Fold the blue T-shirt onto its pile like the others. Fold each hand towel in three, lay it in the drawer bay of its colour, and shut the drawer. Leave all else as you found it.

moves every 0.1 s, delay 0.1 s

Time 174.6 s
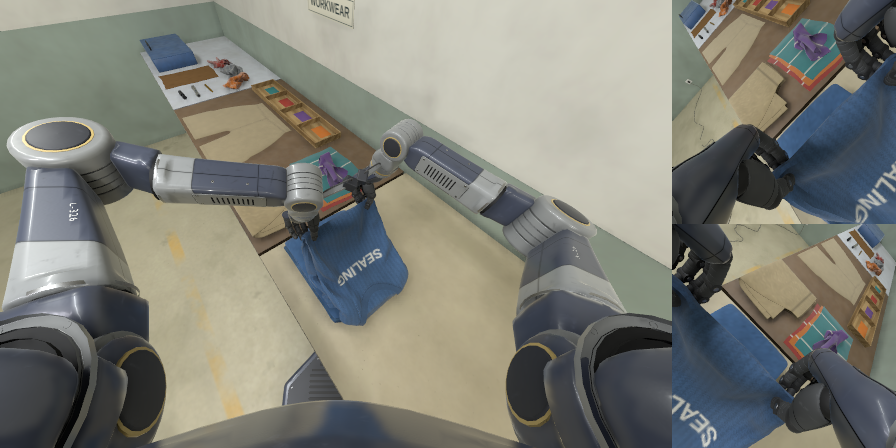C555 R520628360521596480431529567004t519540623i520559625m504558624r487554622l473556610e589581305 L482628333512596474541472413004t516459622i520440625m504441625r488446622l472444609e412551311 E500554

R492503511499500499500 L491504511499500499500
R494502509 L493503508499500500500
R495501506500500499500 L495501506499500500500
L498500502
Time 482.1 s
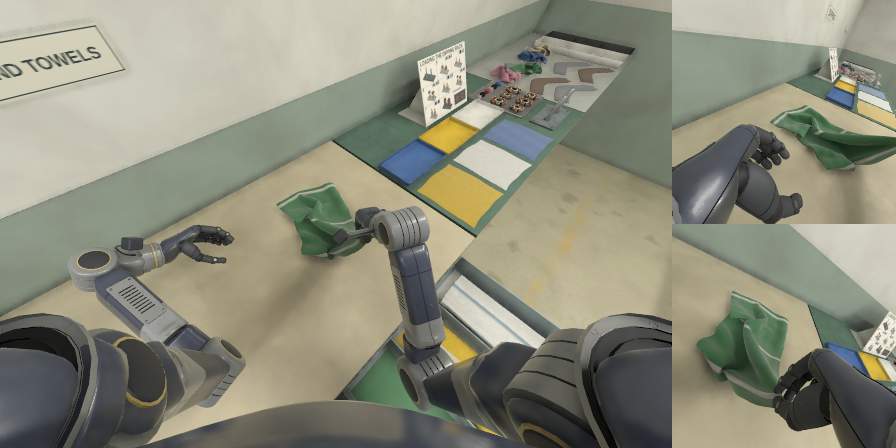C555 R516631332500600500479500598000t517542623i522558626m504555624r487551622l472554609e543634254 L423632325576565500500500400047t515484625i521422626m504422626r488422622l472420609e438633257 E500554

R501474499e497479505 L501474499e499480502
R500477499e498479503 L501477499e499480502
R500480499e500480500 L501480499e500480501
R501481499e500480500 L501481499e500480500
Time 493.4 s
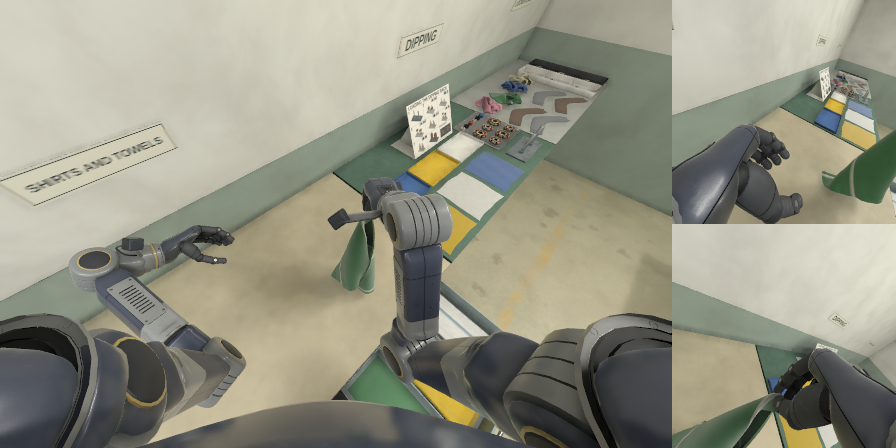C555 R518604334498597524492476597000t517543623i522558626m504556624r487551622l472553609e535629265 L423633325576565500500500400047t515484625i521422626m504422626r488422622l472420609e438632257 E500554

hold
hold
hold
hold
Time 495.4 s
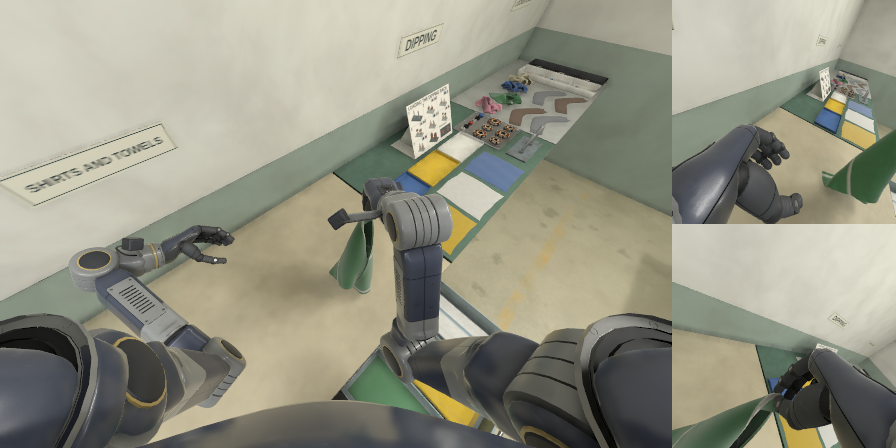C555 R518604334498597524492476597000t517543623i522558626m504556624r487551622l472553609e535629265 L423633325576565500500500400047t515484625i521422626m504422626r488422622l472420609e438632257 E500554

hold
hold
hold
hold
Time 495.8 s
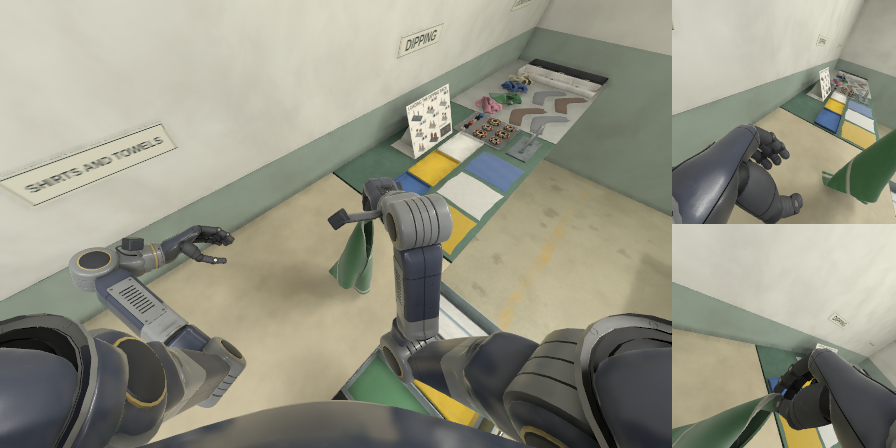C555 R518604334498597524492476597000t517543623i522558626m504556624r487551622l472553609e535629265 L423633325576565500500500400047t515484625i521422626m504422626r488422622l472420609e438632257 E500554

hold
hold
hold
hold
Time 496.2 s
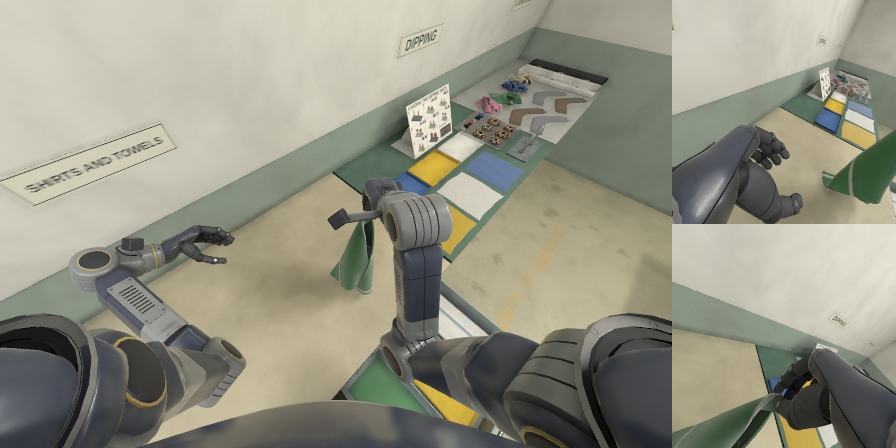C555 R518604334498597524492476597000t517543623i522558626m504556624r487551622l472553609e535629265 L423633325576565500500500400047t515484625i521422626m504422626r488422622l472420609e438632257 E500554

hold
R497496497501500500500
R492492495502501500500
R488488492503501500500
R485486491503502501500
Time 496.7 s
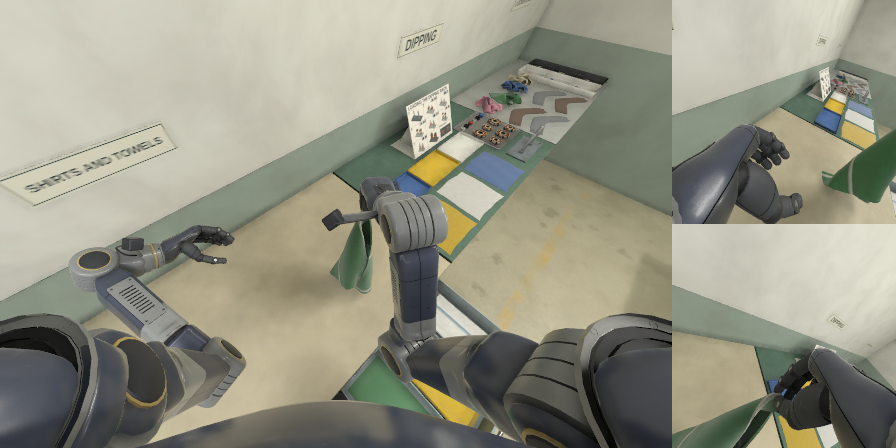C555 R515602333499597526493474596000t517543623i522558626m504556624r487551622l472553609e534629266 L423633325576565500500500400047t515484625i521422626m504422626r488422622l472420609e438632257 E500554

R484485491504502501500
R484485491504501500500
R484485491503501500500
R485486491503502500500
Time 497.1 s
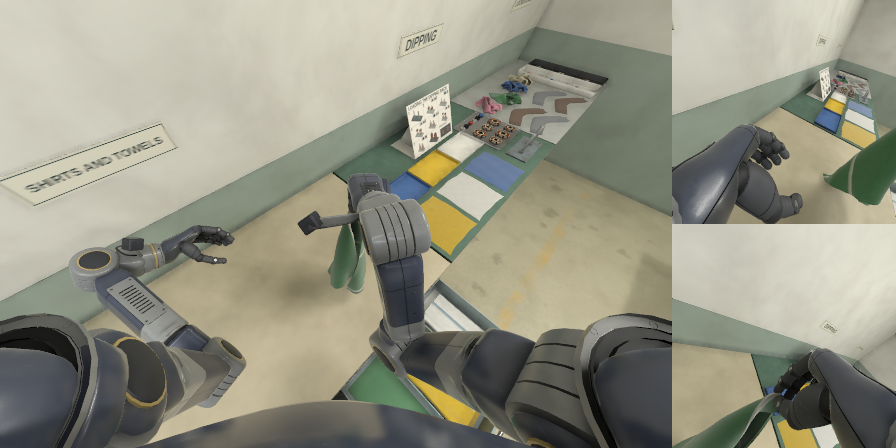C555 R508596330499595531495469595000t517543623i522558626m504556624r487551622l472553609e530627268 L424633325576565500500500400047t515484625i521422626m504422626r488422622l472420609e438632257 E500554

R488488492503502501500i498487495
R492491493
R497495496501500500500
R500498498
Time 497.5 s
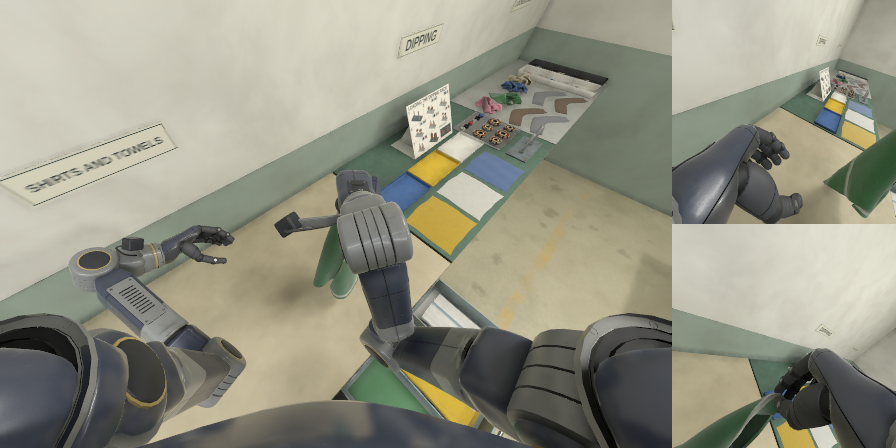C555 R503591327499594534497466594000t516543623i520558626m504556624r487551622l472553609e525625270 L424633325576565500500500400047t515484625i521422626m504422626r488422622l472420609e438632257 E500554

hold
hold
hold
hold
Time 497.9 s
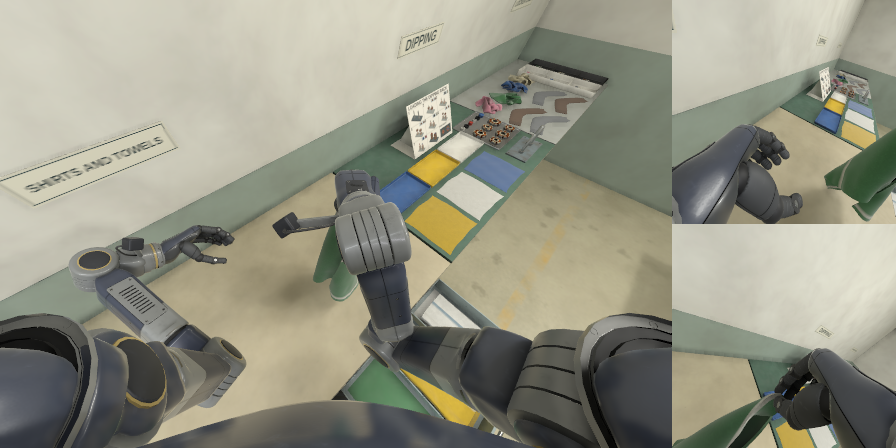C555 R503591327499594534497466594000t516543623i520558626m504556624r487551622l472553609e524625270 L424633325576565500500500400047t515484625i521422626m504422626r488422622l472420609e438632257 E500554

hold
hold
hold
hold
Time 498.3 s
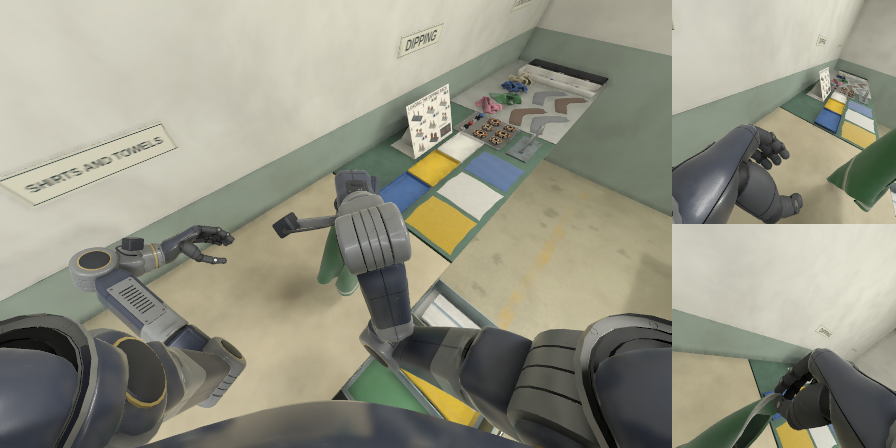C555 R503591327499594534497466594000t516543623i520558626m504556624r487551622l472553609e524625270 L424633325576565500500500400047t515484625i521422626m504422626r488422622l472420609e438632257 E500554

hold
hold
hold
hold
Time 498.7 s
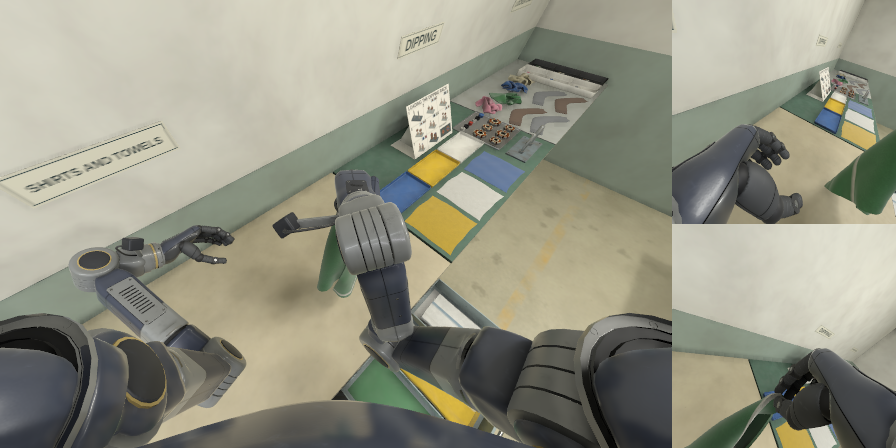C555 R503591327499594534497466594000t516543623i520558626m504556624r487551622l472553609e524625270 L424633325576565500500500400047t515484625i521422626m504422626r488422622l472420609e438632257 E500554

hold
hold
hold
hold
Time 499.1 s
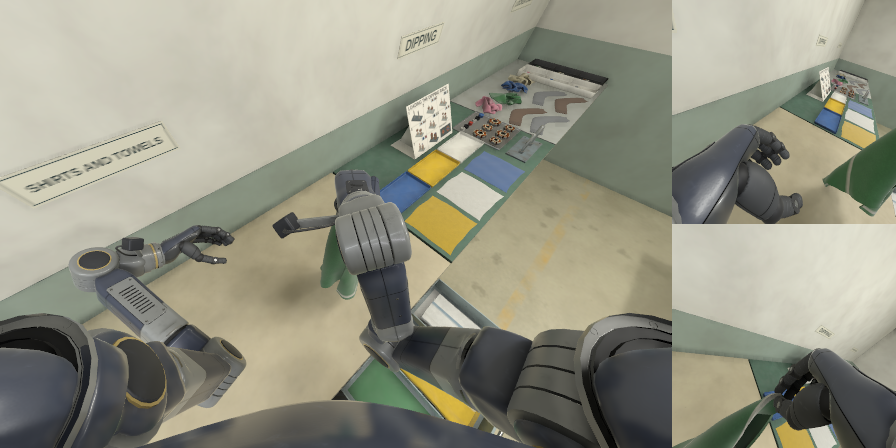C555 R503591327499594534497466594000t516543623i520558626m504556624r487551622l472553609e524625270 L424633325576565500500500400047t515484625i521422626m504422626r488422622l472420609e438632257 E500554

hold
hold
hold
hold
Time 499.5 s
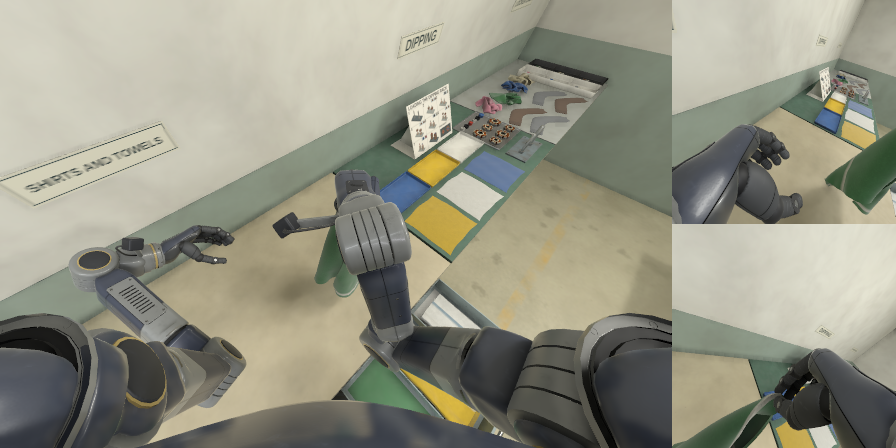C555 R503591327499594534497466594000t516543623i520558626m504556624r487551622l472553609e524625270 L424633325576565500500500400047t515484625i521422626m504422626r488422622l472420609e438632257 E500554

hold
hold
hold
hold
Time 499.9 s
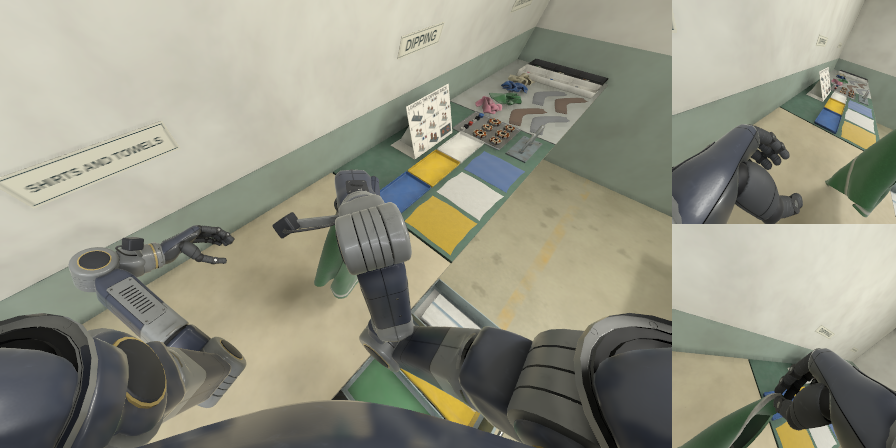C555 R503591327499594534497466594000t516543623i520558626m504556624r487551622l472553609e524625270 L424633325576565500500500400047t515484625i521422626m504422626r488422622l472420609e438632257 E500554

hold
hold
hold
hold
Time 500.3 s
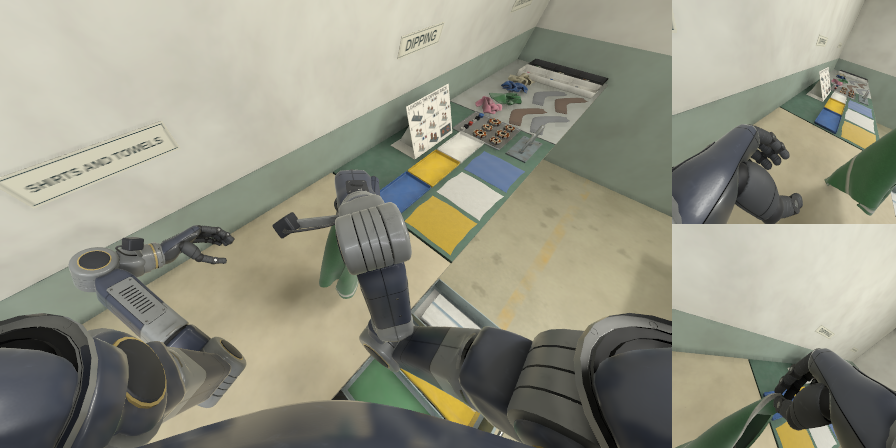C555 R503591327499594534497466594000t516543623i520558626m504556624r487551622l472553609e524625270 L424633325576565500500500400047t515484625i521422626m504422626r488422622l472420609e438632257 E500554

hold
hold
hold
hold
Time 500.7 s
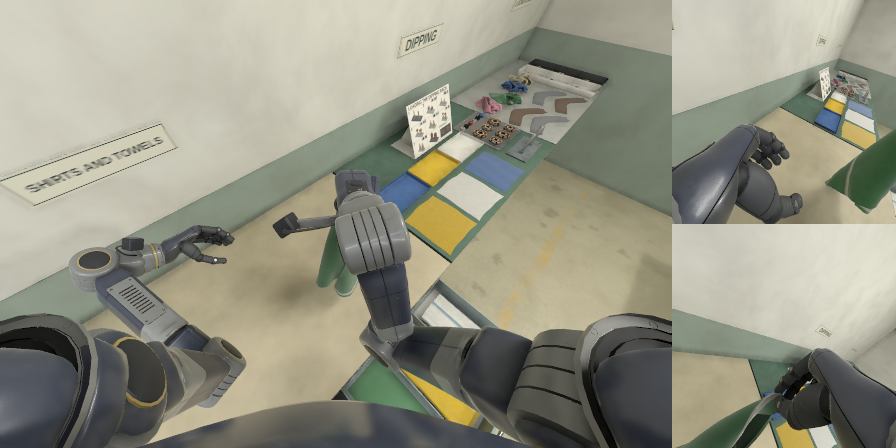C555 R503591327499594534497466594000t516543623i520558626m504556624r487551622l472553609e524625270 L424633325576565500500500400047t515484625i521422626m504422626r488422622l472420609e438632257 E500554

hold
hold
hold
hold
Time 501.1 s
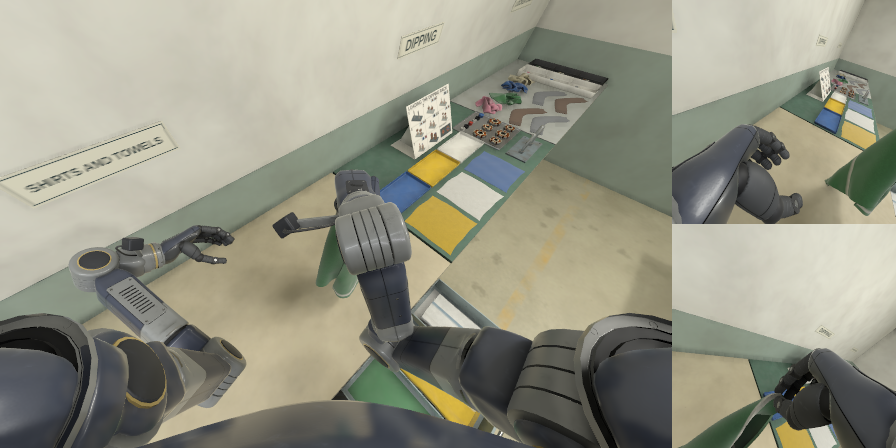C555 R503591327499594534497466594000t516543623i520558626m504556624r487551622l472553609e524625270 L424633325576565500500500400047t515484625i521422626m504422626r488422622l472420609e438632257 E500554

hold
hold
hold
hold
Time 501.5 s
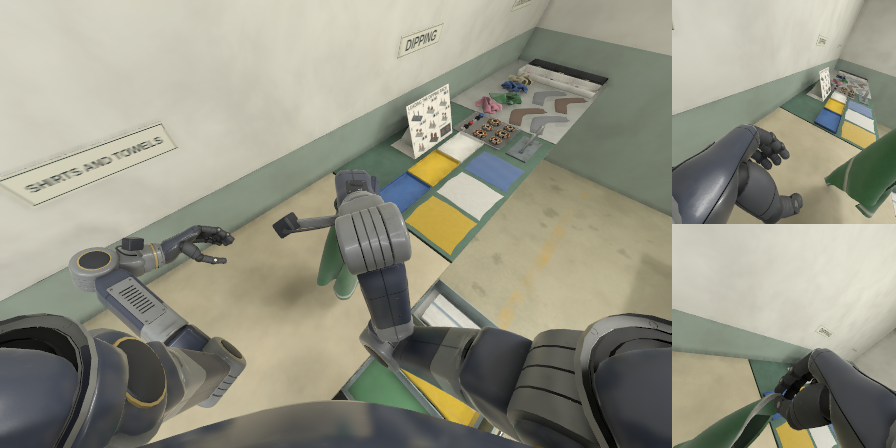C555 R503591327499594534497466594000t516543623i520558626m504556624r487551622l472553609e524625270 L424633325576565500500500400047t515484625i521422626m504422626r488422622l472420609e438632257 E500554

hold
hold
hold
hold
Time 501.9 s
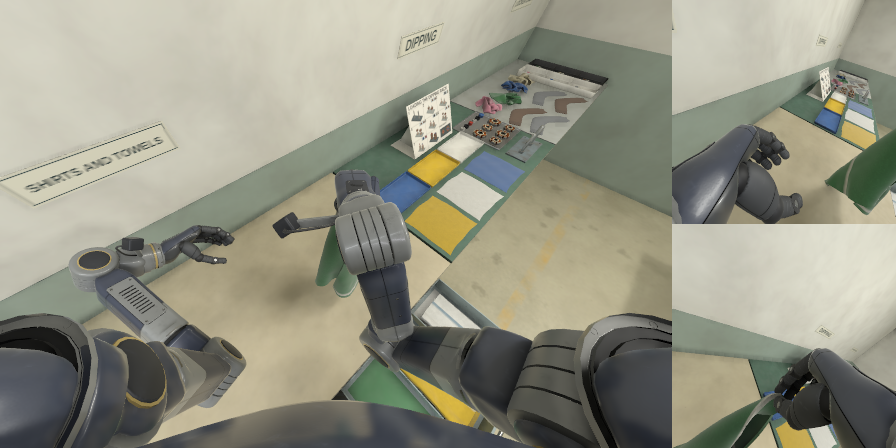C555 R503591327499594534497466594000t516543623i520558626m504556624r487551622l472553609e524625270 L424633325576565500500500400047t515484625i521422626m504422626r488422622l472420609e438632257 E500554

hold
hold
hold
hold
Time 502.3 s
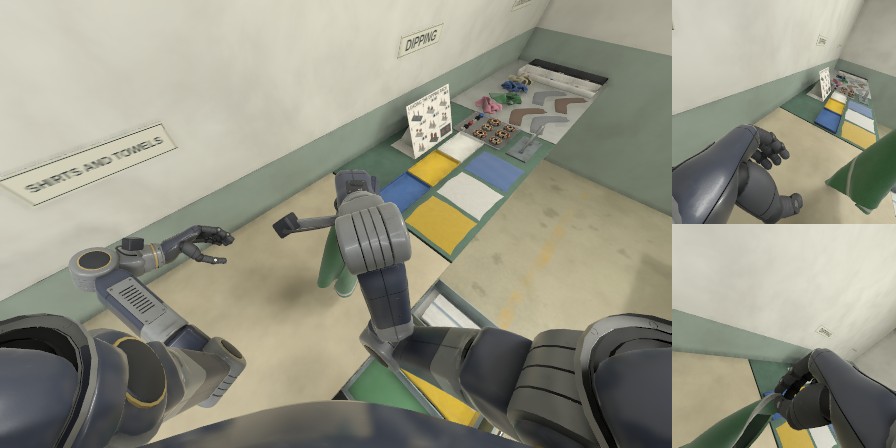C555 R503591327499594534497466594000t516543623i520558626m504556624r487551622l472553609e524625270 L424633325576565500500500400047t515484625i521422626m504422626r488422622l472420609e438632257 E500554

hold
hold
hold
hold
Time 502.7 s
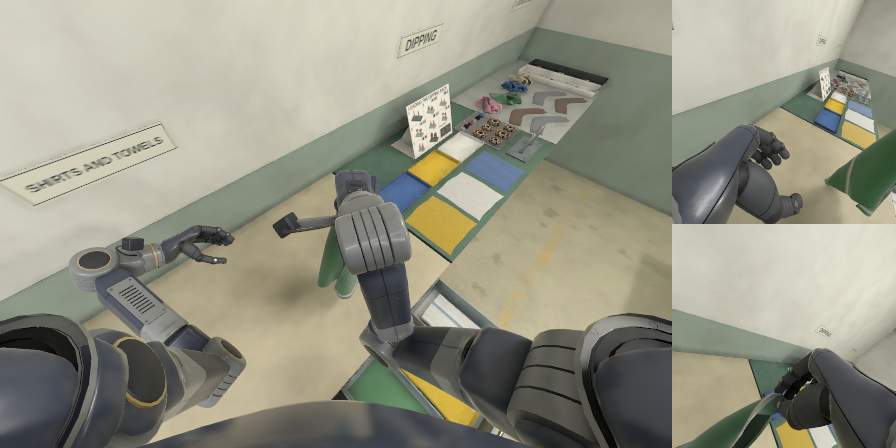C555 R503591327499594534497466594000t516543623i520558626m504556624r487551622l472553609e524625270 L424633325576565500500500400047t515484625i521422626m504422626r488422622l472420609e438632257 E500554

hold
hold
hold
hold
R504502504
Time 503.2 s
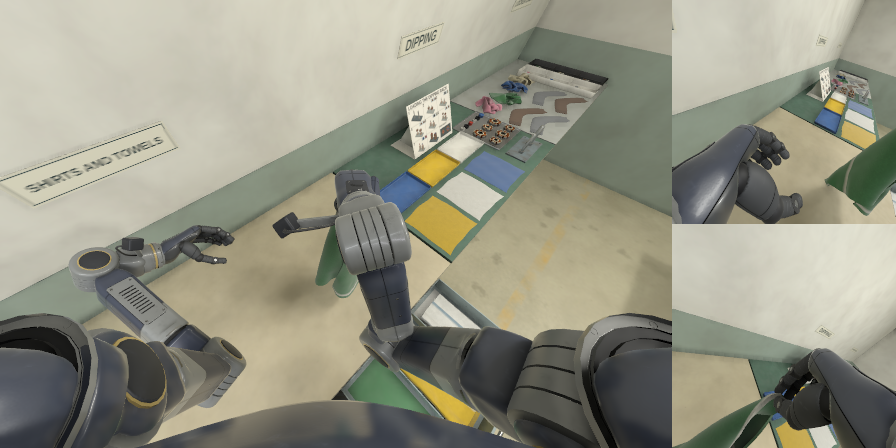C555 R503591327499594534497466594000t516543623i520558626m504556624r487551622l472553609e524625270 L424633325576565500500500400047t515484625i521422626m504422626r488422622l472420609e438632257 E500554

R507505510499501500500
R512508516498502500500
R515511520498502501500
R516513522498502501500
